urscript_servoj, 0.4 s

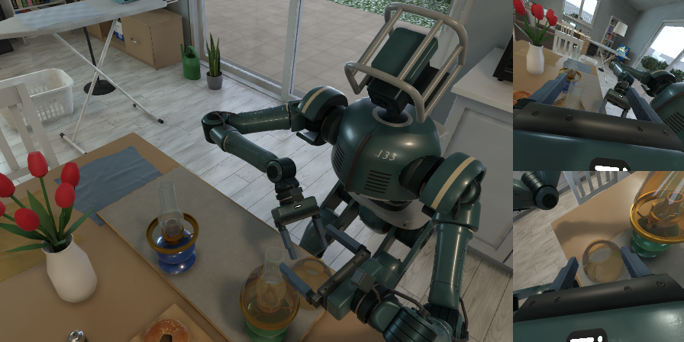R joints 79 39 -82 131 -113 47 23, 357 50 144, 21 76 -61, 96 -27 -1, 78. L joints 52 27 -6 90 -64 89 -31, 485 139 331, -3 -100 -7, -98 2 17, 110. Torso joints 260. Base. Camera 857 386 880, -52 -56 -64, -76 65 4
servoj([1.3819, 0.6755, -1.4300, 2.2819, -1.9759, 0.8173, 0.4051]) # right
rq_move(73) # right
servoj([0.9121, 0.4672, -0.1120, 1.5637, -1.1206, 1.5493, -0.5396]) # left
rq_move(0) # left
set_torso([0.260])
set_base([0.000, 0.000, 0.0000])

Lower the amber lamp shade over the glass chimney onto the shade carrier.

servoj([1.3342, 0.5846, -1.4741, 2.2117, -2.0840, 0.8039, 0.4403]) # right
servoj([0.9064, 0.4673, -0.1111, 1.5654, -1.1209, 1.5492, -0.5434]) # left
set_torso([0.263])
